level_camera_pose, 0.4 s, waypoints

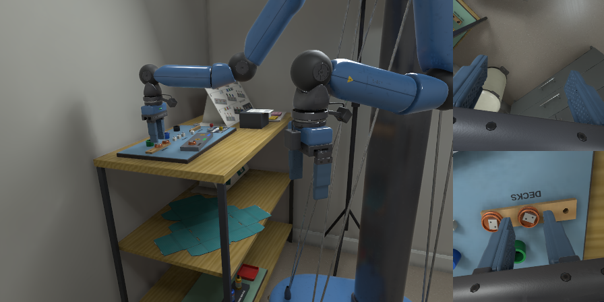R -267 281 1093, 0 100 0, -34 0 -94, 36. L 155 261 587, 0 100 0, 24 0 -97, 94. Base. Camera 1200, -1 30 95, 100 5 0
R433570523500600500466500406036 L539565397500600500524500403094 B500500500

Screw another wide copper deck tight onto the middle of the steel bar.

R433571523499600500509500400036
